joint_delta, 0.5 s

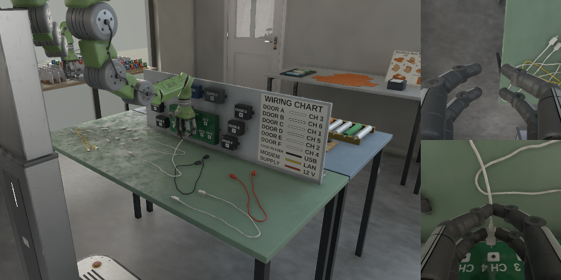R joints -11 9 37 46 37 -112 -42, 558 -108 78, 1 0 -100, 1 100 0, 0, tips 18 -2 146, 18 6 147, -18 11 145, -18 -12 145. L joints 53 66 -12 52 51 -135 88, 457 686 268, 0 0 -100, 0 -100 0, 23, tips 18 20 146, 18 -20 146, -18 -20 146, -18 20 146. Torso joints 823. Base. Camera -519 -1181 665, 71 60 -37, 65 -76 0

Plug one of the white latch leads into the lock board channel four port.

R499505496499496506494500t500531477i500455462m500457468r500543468 L500501500499499501500501t500500501i500499501m500499501r500501501 B500500500
